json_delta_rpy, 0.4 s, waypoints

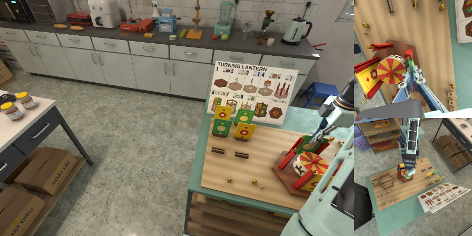R 549 -273 167, -1 0 -100, 100 2 -1, 3. Base. Camera -1 155 720, 68 17 -71, 25 -97 0

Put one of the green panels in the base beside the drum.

{"arm": {"position": {"x": 0.1, "y": 0.6, "z": -24.2}, "rotation": {"roll": -0.1, "pitch": -0.1, "yaw": 0.0}, "grip": 0.00}}
